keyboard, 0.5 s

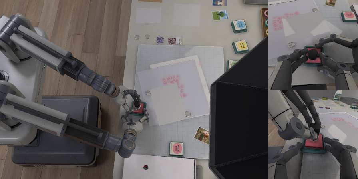R -115 1525 564, 14 49 86, 99 -13 -9, 61, tips 0 -39 145, 12 36 146, -12 41 146. L -115 1489 592, 57 82 -9, -16 0 -99, 26, tips 0 22 146, 12 -21 147, -12 -21 147. Camera 1553, -8 91 41, 100 8 0

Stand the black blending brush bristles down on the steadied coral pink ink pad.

R> r13 s2 z2 thumb 0 -4 0 index 0 4 0 middle 0 5 1 L> r62 w16 z37 thumb 0 20 0 index 0 -19 0 middle 0 -19 0
